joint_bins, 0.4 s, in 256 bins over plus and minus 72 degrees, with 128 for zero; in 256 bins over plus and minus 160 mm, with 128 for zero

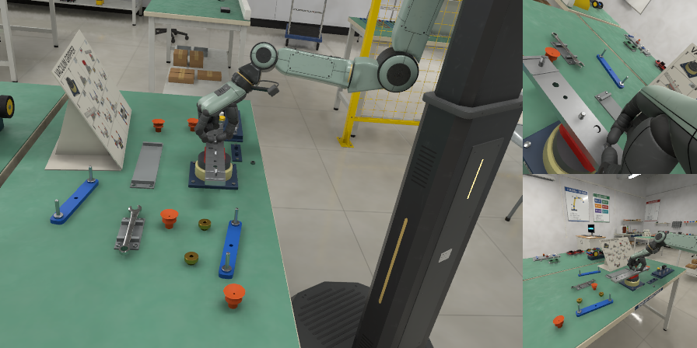R joints -48 -1 94 24 -61 -38, 328 415 889, 0 5 -100, 15 99 4, 0, tips 22 42 129, 24 68 131, 8 54 76, -13 52 68. Torso joints 823. Base. Camera -645 1004 1432, 69 -54 -48, -56 -82 11

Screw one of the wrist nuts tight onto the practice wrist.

116 123 133 92 138 187 0 128 128 128 128 128 128 128 128 128 128 128 128 128 128 128 128
